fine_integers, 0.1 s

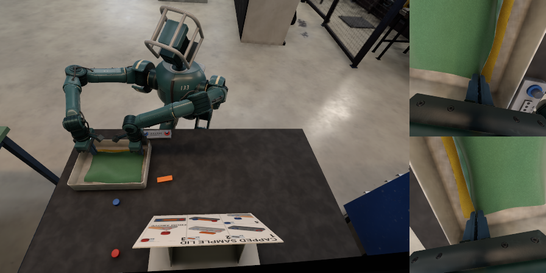R 507 -284 38, 2 1 -100, 95 31 2, 3. L 438 -68 36, 2 0 -100, -95 -31 -2, 3. Base. Camera 871 337 863, -60 -12 -79, -27 96 6
50697,-28431,3764,18375,25344,255,262,43766,-6774,3599,-25260,18429,-193,266,0,0,0

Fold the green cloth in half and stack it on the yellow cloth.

50018,-28591,3124,18469,25467,-62,0,43165,-7011,2975,-25443,18562,-59,235,0,19,2
